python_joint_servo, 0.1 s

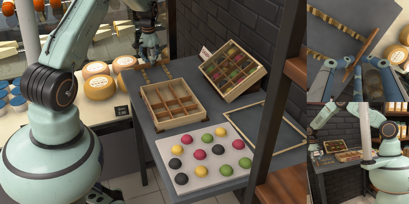R joints -48 46 80 -8 49 -37, 379 445 22, 0 0 -100, -1 100 0, 19, tips 0 -18 147, 15 9 146, -15 9 147. Torso joints 282. Base. Camera 106 -757 732, 17 77 -61, 96 -27 -7
arm.servo_j([-0.843, 0.803, 1.400, -0.135, 0.856, -0.653])
arm.gripper.move(0.019)
arm.move_thumb(0.000, -0.018, 0.147)
arm.move_index(0.015, 0.009, 0.146)
arm.move_middle(-0.015, 0.009, 0.147)
torso.move(0.282)
base.move(0.000, 0.000, 0.000)

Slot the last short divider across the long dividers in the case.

arm.servo_j([-0.843, 0.807, 1.402, -0.136, 0.848, -0.652])
arm.gripper.move(0.020)
